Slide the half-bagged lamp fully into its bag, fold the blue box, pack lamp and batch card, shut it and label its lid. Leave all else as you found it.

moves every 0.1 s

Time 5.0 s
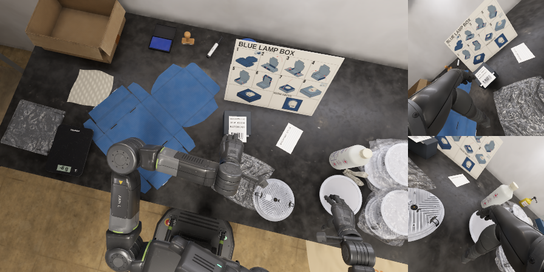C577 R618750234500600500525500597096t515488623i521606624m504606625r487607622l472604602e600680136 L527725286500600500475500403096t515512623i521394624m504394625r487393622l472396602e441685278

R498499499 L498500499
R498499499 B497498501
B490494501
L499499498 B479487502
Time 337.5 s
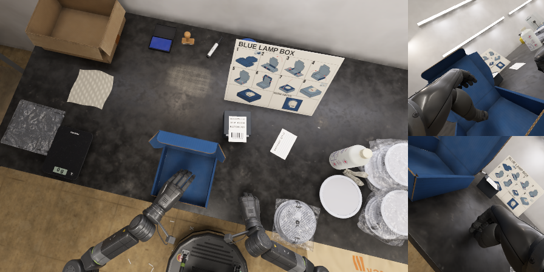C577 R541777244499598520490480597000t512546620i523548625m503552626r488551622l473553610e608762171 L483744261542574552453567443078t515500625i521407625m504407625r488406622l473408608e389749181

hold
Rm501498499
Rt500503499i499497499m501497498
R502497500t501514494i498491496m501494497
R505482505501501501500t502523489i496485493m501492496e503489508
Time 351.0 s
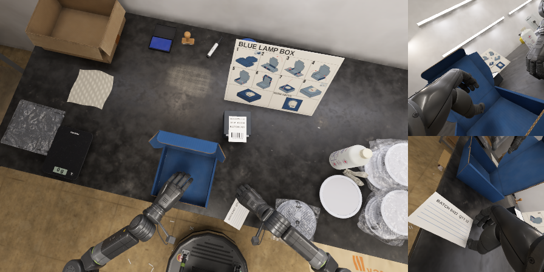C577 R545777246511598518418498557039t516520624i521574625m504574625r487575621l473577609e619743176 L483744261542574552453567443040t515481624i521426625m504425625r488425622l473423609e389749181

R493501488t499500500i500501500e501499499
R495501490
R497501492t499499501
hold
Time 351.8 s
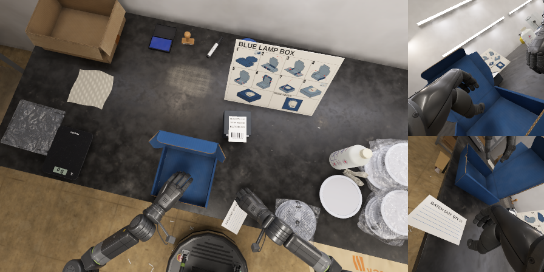C577 R545768243508598521421493561041t515519625i521575626m504574625r487575621l473577609e622741174 L483744261542574552453567443040t515481624i521426625m504425625r488425622l473423609e389749181

R522466495509511510500
R523470494509511511500
R525474495510512511500
R526477495510512511500
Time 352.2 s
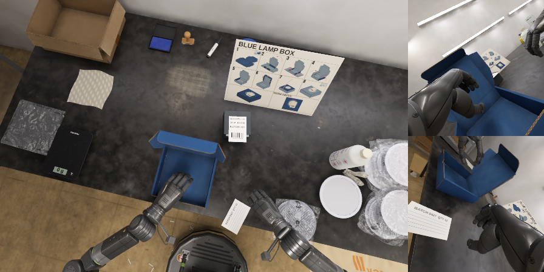C577 R553756242498595532433475570040t515519625i521574626m504574625r487575621l473577609e629739164 L483744261542574552453567443040t515481624i521426625m504425625r488425622l473423609e389748181

R529482494510512511500
R532485493510512511500
R534489493510512511500
R535491493509512511500
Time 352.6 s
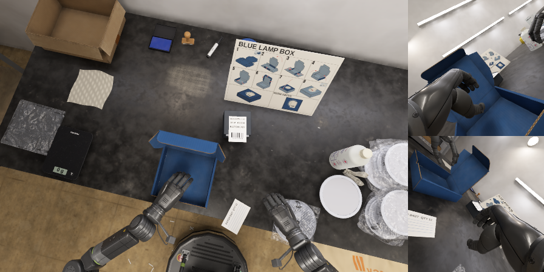C577 R565749241490588546451456575040t515519625i521574626m504574625r487575621l473577609e636739148 L483744261542574552453567443040t515481624i521426625m504425625r488425622l473423609e389749181

R535492493509512511500
R535492494510512511500
R534492494510512511500
R535492494510512511500
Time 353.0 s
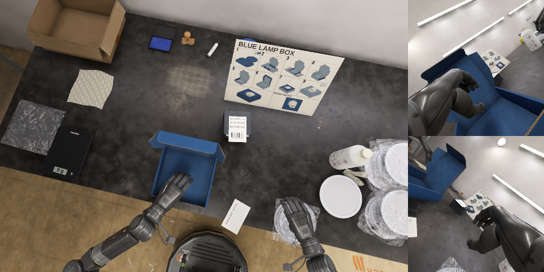C577 R579746239486580559471440575040t515519625i521574626m504574625r487575621l473577609e640738132 L483744261542574552453567443040t515481624i521426625m504425625r488425622l473423609e389749181

R527493494508509509500e503495472
R514496497
R503498499501502501500
hold
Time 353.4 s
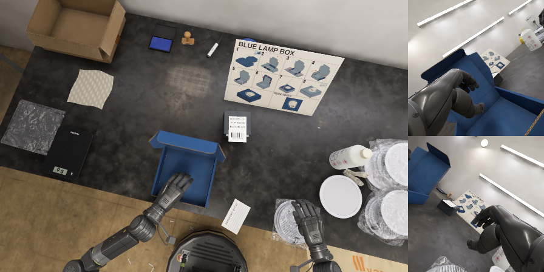C577 R586744238485574565483433572040t515519625i521574626m504574625r487575621l473577609e641736124 L483744261542574552453567443040t515481624i521426625m504425625r488425622l473423609e389749181

hold
R500500500
B496494500
B488483500
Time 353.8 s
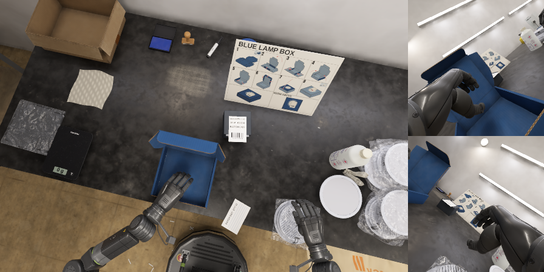C577 R586744238485574565483433572040t515519625i521574626m504574625r487575621l473577609e642737124 L483745261542574552453567443040t515481624i521426625m504425625r488425622l473423609e389749180

B479471500
B472460500
B467453499
B464448499
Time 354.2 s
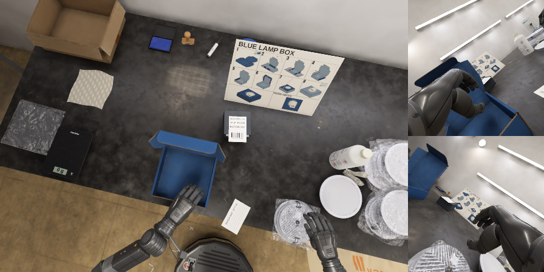C577 R599744224485574565483433572040t515519625i521574626m504574625r487575621l473577609e654736110 L496744247542574552453567443040t515481624i521426625m504425625r488425622l473423609e401749167

B463447500
B466450500
B469456500
B475465500
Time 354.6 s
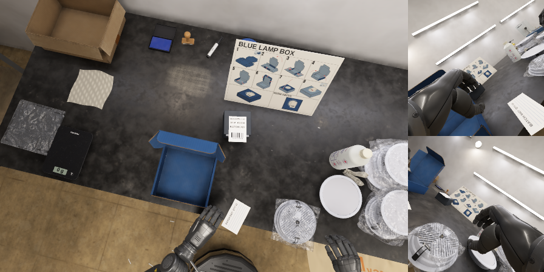C577 R616744205485574565483433572040t515519625i521574626m504574625r487575621l473577609e670737092 L513744228542574552453567443040t515481624i521426625m504425625r488425622l473423609e418749149

B483475500
B491487500
hold
hold
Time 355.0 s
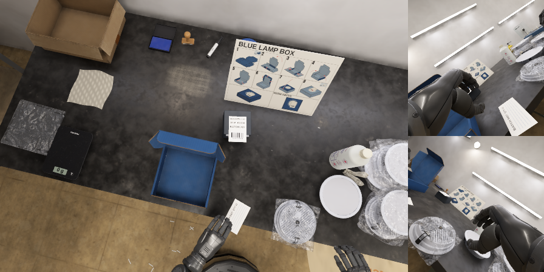C577 R621744199485574565483433572040t515519625i521574626m504574625r487575621l473577609e676737086 L519744222542574552453567443040t515481624i521426625m504425625r488425622l473423609e424749142

hold
hold
hold
hold
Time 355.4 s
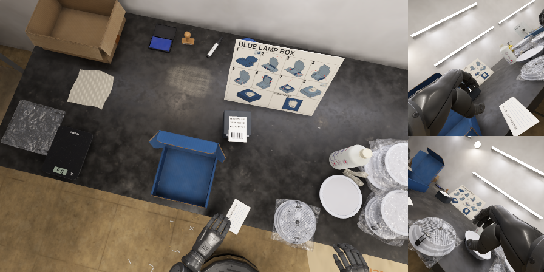C577 R621744200485574565483433572040t515519625i521574626m504574625r487575621l473577609e676737086 L518744222542574552453567443040t515481624i521426625m504425625r488425622l473423609e423749143

hold
hold
R496510491505500501500t500497500i500504500m500504500r500503500l500504500 L517507489503501497500t500504500i500496500m500496500r500496500l500496500
R493520483509500502500t500491500i500510500m500509500r500509500l501506500 L534515477506501494500t500510500i500490500m500491500r500490500l500494500
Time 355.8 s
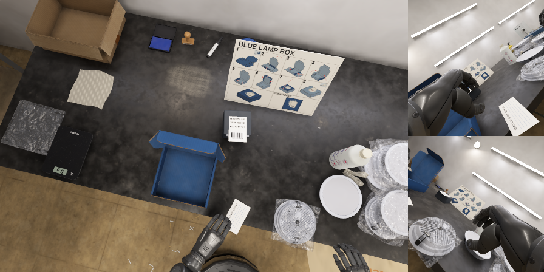C577 R621745199485573567483431571041t515519625i521575626m504575625r487575621l473578609e675738085 L520745222543573553453568444041t515481624i521425625m504425625r488424622l473422609e425751142

R491528477511499503500t500491500i500510500m500509500r500509500l500509500 L545520469508501493500m500491500l500491500
R491527477512499503500t500493500 L545518470509501493500
R492529479512500503500m500503500 L545519471509502492500
R492530482512500503500r500501500 L544521472509502492500
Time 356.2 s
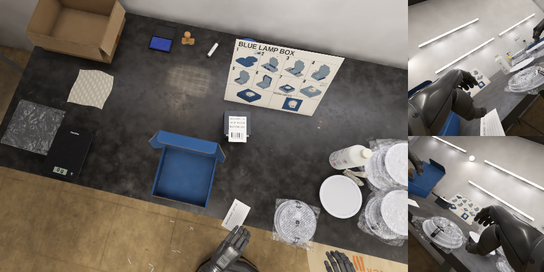C577 R617756191481561577486420559059t515510625i521584626m504584625r487584621l473587609e665756070 L538752210551562560460579453059t515490624i521416625m504416625r488415622l473413609e443775133

R493530486512500503500 L543525474509501492500
R493530490512500502500 L541530476509501492500
R493530492511500502500 L540536480509502492500
R493529494511500503500 L536538484509502492500
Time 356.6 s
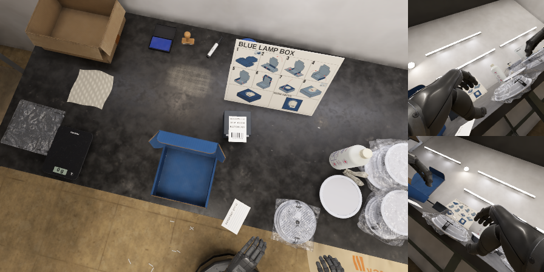C577 R615767186480547586489412545060t515509625i521584626m504584625r487585621l473587609e644773059 L555763201558548566468588464060t515490624i521416625m504416625r488415622l473413609e463789114

R494523496509500503500 L530534488508502493500
R496516498506500502500 L522527491506501494500
R498508500503500500500 L512515495
L505506499
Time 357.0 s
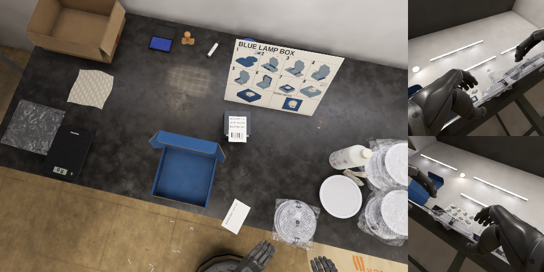C577 R613774185479537590491407536060t515509625i521584626m504584625r487585621l473587609e631780056 L565774197562537569475593473060t515490624i521416625m504416625r488415622l473413609e476792103

hold
hold
hold
hold
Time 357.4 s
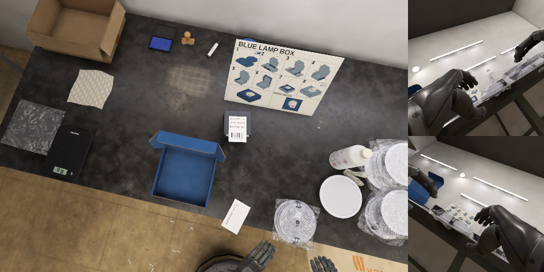C577 R613774185479538590491407536060t515509625i521584626m504584625r487585621l473587609e631780057 L565774197562537569475593472060t515490624i521416625m504416625r488415622l473413609e476792103

L499500501
R499500502 L498500502
hold
R499500502
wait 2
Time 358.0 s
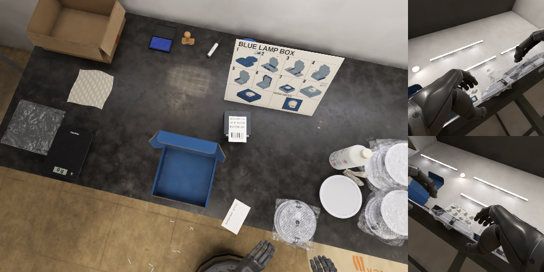C577 R613774185479538590491407536060t515509625i521584626m504584625r487585621l473587609e631780057 L565774197562537569475593472060t515490624i521416625m504416625r488415622l473413609e476792103

R498499507 L504500506
R497499512 L508500511
R496500516 L510500514
R496501516 L510500513
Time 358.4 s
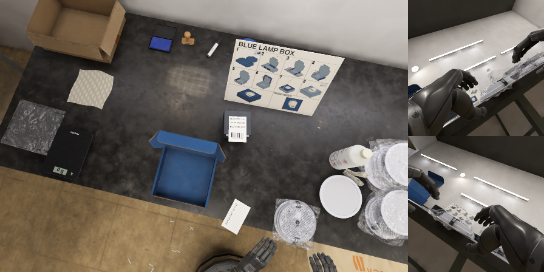C577 R612774189479538590491407536060t515509625i521584626m504584625r487585621l473587609e631782061 L567774200562537569475593472060t515490624i521416625m504416625r488415622l473413609e478792106

R496500516 L510500512
R497499515 L510499512
R497500515 L510499513
R497499514 L509500512
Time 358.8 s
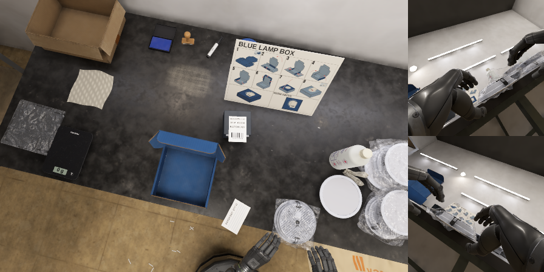C577 R611774195479538590491407537060t515509625i521584626m504584625r487585621l473587609e631783067 L572774205562538568475593472060t515490624i521416625m504416625r488415622l473413609e482793111

R497499510 L506500508
hold
hold
hold
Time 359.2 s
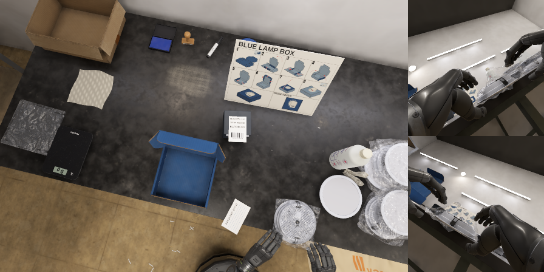C577 R610774197479538590491407537060t515509625i521584626m504584625r487585621l473587609e631784069 L573774207562538568475593472060t515490624i521416625m504416625r488415622l473413609e484793113

R499500500
Rt500502500i500498500m500497500r500497500l500497500 Lt500495500i500503500m500503500r500503500l500503500
Rt500504500i500495500m500495500r500495500l500495500 Lt500493500i500505500m500505500r500505500l500505500
Rt500504500r500495500l500495500 L499500501i500505500m500505500
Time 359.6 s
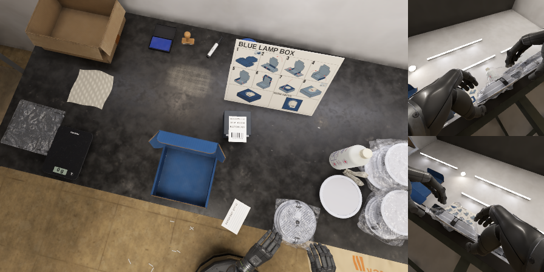C577 R610774197479538590491407537055t515511625i521581626m504581625r487581621l473583609e631784069 L573774207562538568475593472051t515486624i521419625m504419625r488419622l473417609e484793113

R500500500t500504500i500495500m500495500r500495500l500495500 Lt500495500i500505500m500505500r500505500l500504500
Rt500504500i500495500m500495500r500495500l500495500 Lt500496500i500505500m500505500r500505500l500504500
Rt500504500i500495500m500495500r500495500l500495500 Li500505500m500505500r500505500l500504500
Rt500504500i500495500m500495500r500495500l500495500 Lt500497500i500505500m500505500r500505500l500504500
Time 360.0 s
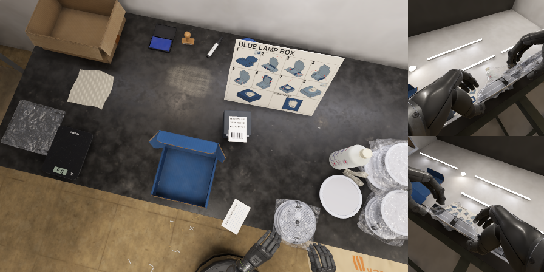C577 R610775197479538590491407537044t515516625i521575626m504575625r487575622l473577609e631784069 L573775207562538568475593472041t515481624i521425625m504425625r488424622l473422609e484793113

Rt500504500i500494500m500495500r500495500l500495500 Lt500497500i500505500m500505500r500505500l500504500
Rt500505500i500494500m500495500r500495500l500495500 Lt500496500i500505500m500505500r500505500l500504500
Rt500505500i500494500m500495500r500495500l500495500 Lt500496500i500505500m500505500r500505500l500504500
Rt500505500i500494500m500495500r500495500l500495500 Lt500496500i500505500m500505500r500505500l500504500
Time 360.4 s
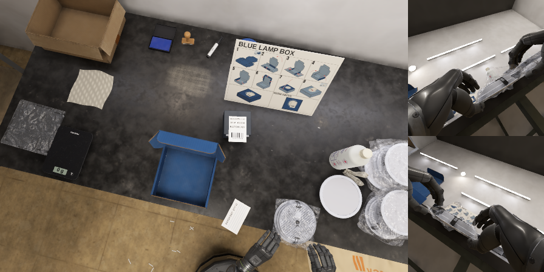C577 R610775197479538590491407537032t515521625i521568626m504569625r487569622l473571609e631784069 L573775207562538568475593472031t515477624i521431625m504431625r488430622l473427609e484793113

Rt500505500i500494500m500495500r500495500l500495500 Lt500496500i500505500m500505500r500506500l500505500
Rt500506500i500494500m500495500r500495500l500495500 Lt500496500i500505500m500505500r500506500l500505500
Rt500506500i500494500m500495500r500495500l500495500 Lt500496500i500505500m500505500r500506500l500505500
Rt500506500i500494500m500495500r500495500l500495500 Lt500496500i500505500m500505500r500506500l500505500
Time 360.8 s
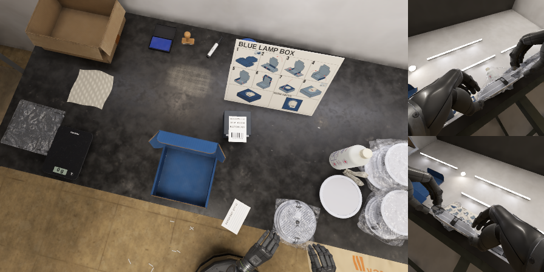C577 R610775197479538590491407537019t515528625i521561626m504563625r487563622l473564609e631784069 L573775207562538568475593472020t515473624i521438625m504437625r488438622l473433609e484793113

Rt500506500i500494500m500495500r500495500l500495500 Lt500495500i500505500m500505500r500506500l500505500
Rt500506500i500494500m500495500r500495500l500495500 Lt500495500i500505500m500505500r500506500l500505500
Rt500506500i500494500m500495500r500495500l500495500 Lt500495500i500505500m500505500r500506500l500505500
Rt500506499i500493499m500495500r500495500l500495500 Lt500495500i500505500m500505500r500506500l500505500
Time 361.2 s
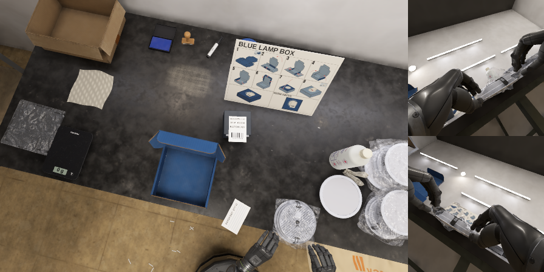C577 R610775197479538590491407537006t515535625i521554626m504557625r487557622l473558609e631784069 L573775207562538568475593472009t515467624i521443626m504443626r488445622l473439609e484793113

Rt500506500i500493499m500495500r500495500l500495500 Lt500495500i500506500m500506500r500506500l500505500
Rt500505500i500494499m500495500r500495500l500495500 Lt500495500i500506500m500506500r500506500l500505500
Rt500505500m500495500r500495500l500495500 Lt500495500i500506499m500506500r500505499l500505500
Rt500508500m500495500r500495500l500495500 Lt500495500i500506499m500506500l500506500
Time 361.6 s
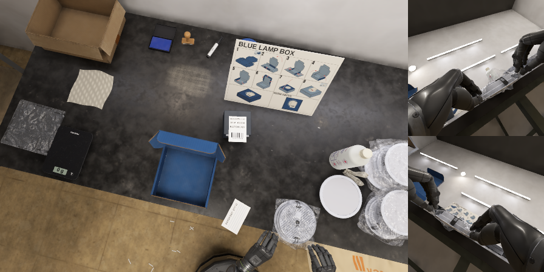C577 R610775197479538590491407537000t515538625i521550626m504551626r487551622l473552609e631784069 L573775207562538568475593472000t515463625i521449626m504450626r488452622l472445609e484793113

Rt500509499m500494500r500495500l500496500 Lt500494499l500506500
Rt500507498i500498499m500499499 Lt500492500l500505500
Rt502518494i499489496m500494497 Lt500491498i500504499m500503498
Rt503529489i498484493m501491496 Lt501479492i499510496m500506496
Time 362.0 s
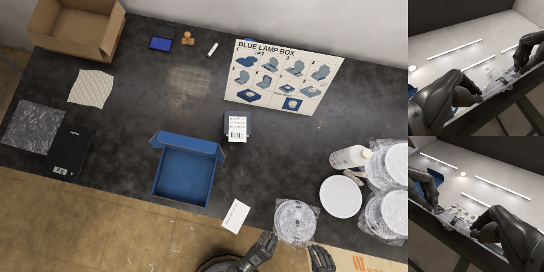C577 R610775197479538590491407537000t515540626i522551626m504549626r487547622l473549609e631784069 L573775207562538568475593472000t515462626i521450626m504452626r488453621l472451610e484793113

Rt504536484i497479491m501489495 Lt503469485i498517492m501509494
Lt504466483i497519491m501509495
R499500501t504535484 L499500500
Lt503467484i497519491
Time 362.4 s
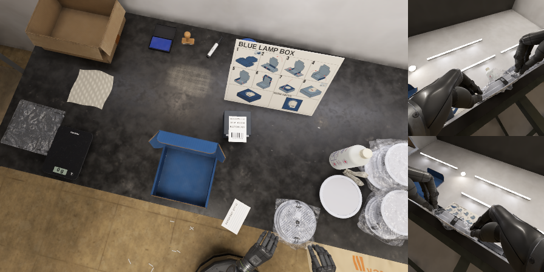C577 R610775197479538590491407537000t514542626i521551626m502547626r487547622l473549609e631784069 L573775207562538568475593472000t516460625i523450626m503455625r488453621l472451609e484793113

L499501500
R499500500
R499501500
L500500501
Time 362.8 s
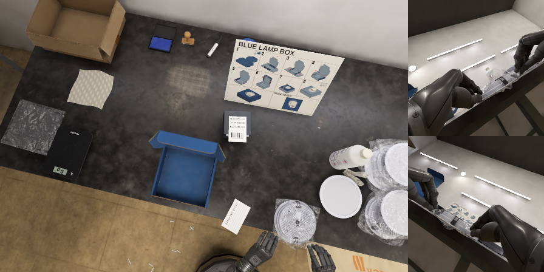C577 R610775197479538590491407537000t514542626i521552626m502547626r487547622l473549609e631784069 L573775207562537569475593472000t516460625i522449626m503455625r488453621l472451609e484793113

L500501501
R500500501
R500501501 L499501500
hold
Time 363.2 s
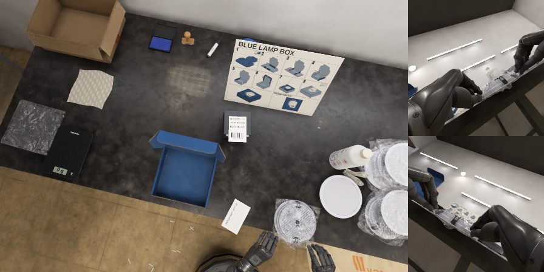C577 R610775197479538590491407536000t514542626i521552626m502547626r487547622l473549609e631784069 L573775207562537568475593472000t516460625i522449626m503455625r488453621l472451609e484793113

L499501501
R499500500
R499501500 L500501501
hold
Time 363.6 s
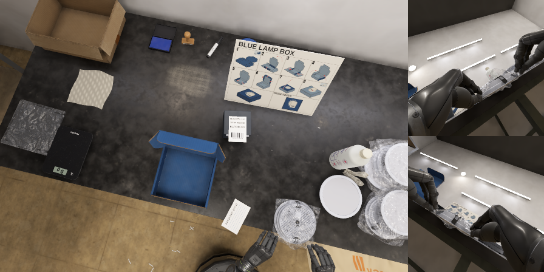C577 R610776197479538590491407536000t514542626i521552626m502547626r487547622l473549609e631784069 L573776207562538568475593472000t516460625i522449626m503455625r488453621l472451609e484793113

R500501501
L499500500
hold
R499500500 L499501500
hold
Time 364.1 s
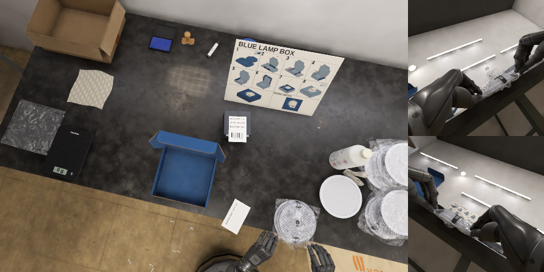C577 R610776197479538590491407536000t514542626i521552626m502547626r487547622l473549609e630784069 L573776207562538568475593472000t516460625i522449626m503455625r488453621l472451609e484793113

R499501500 L499501501
hold
hold
hold
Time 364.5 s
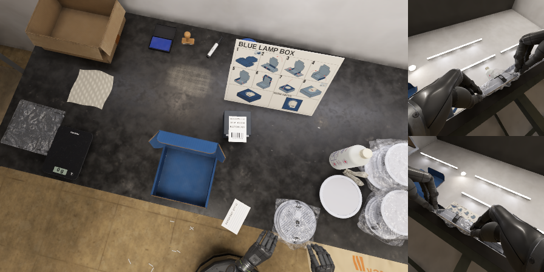C577 R610777197479538590491407537000t514542626i521552626m502547626r487547622l473549609e630784069 L573777208562538568475593472000t516460625i522449626m503455625r488453621l472451609e484793113

R500492502 L500492500
R500484503499501500500 L500484501499499501500
R501479504 L500479502
R500480504498501500500 L500480503
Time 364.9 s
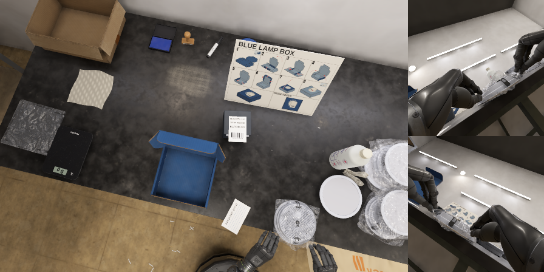C577 R611771198480539590491408538000t514542626i521552626m502547626r487547622l473549609e633783070 L573771208561539569474592471000t516460625i522449626m503455625r488453621l472451609e484793115

R501480505 L500481504
R500479505 L500480505
R501480506 L501480506
R501480507 L501480506
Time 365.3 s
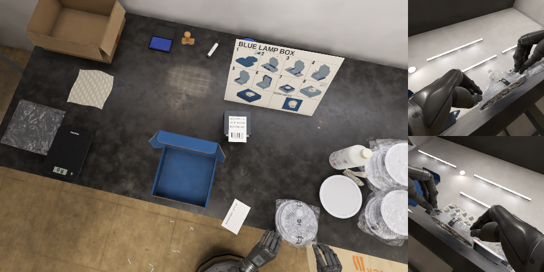C577 R611764200480540590492408539000t514542626i521552626m502547626r487547622l473549609e639781073 L574764210561539569474592471000t516460625i522449626m503455625r488453621l472451609e484792119

R502482508 L501481507
R501482508 L501482508
R502482509 L501482509
R502482509 L501483510500499500500
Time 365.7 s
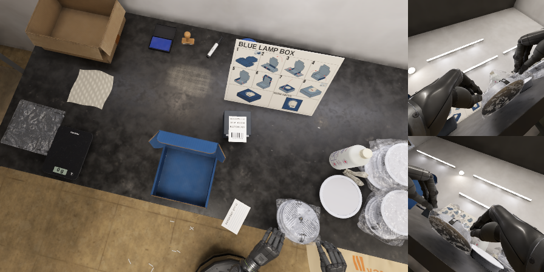C577 R612757204480539590492408539000t514542626i521552626m502547626r487547622l473549609e644779078 L575757213561539569474592471000t516460625i522449626m503455625r488453621l472451609e484792126

R502482510 L502483511
R501484509 L502484510
R501489506 L501489506
L499495502
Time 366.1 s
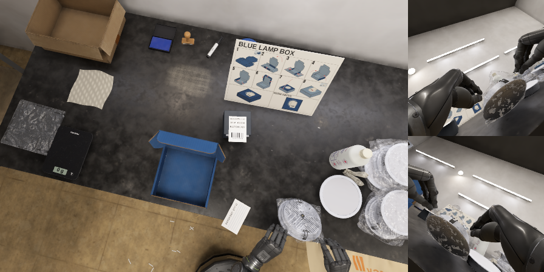C577 R613752207480540590492408539000t514542626i521552626m502547626r487547622l473549609e648776083 L576752217561539569474592471000t516460625i522449626m503455625r488453621l472451609e486790132

R499498500
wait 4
L499499499
R498499499
hold
hold
hold
